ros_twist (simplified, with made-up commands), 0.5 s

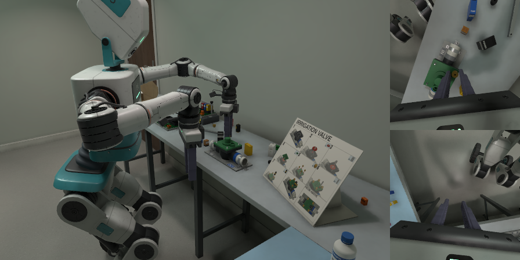R 345 -310 147, 0 0 -100, -17 99 0, 39. L 540 113 97, 0 0 -100, 43 90 0, 27. Base. Camera 324 -1125 616, 4 93 -36, 100 -5 -2

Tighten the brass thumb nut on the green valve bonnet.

right_twist: {linear: {x: 0.000, y: 0.000, z: 0.000}, angular: {x: 0.00, y: 0.00, z: 0.00}}
right_gripper: {position: 0.039}
left_twist: {linear: {x: 0.000, y: 0.000, z: 0.010}, angular: {x: 0.00, y: 0.00, z: -0.01}}
left_gripper: {position: 0.026}
cmd_vel: {linear: {x: 0.000, y: 0.000}, angular: {z: 0.000}}
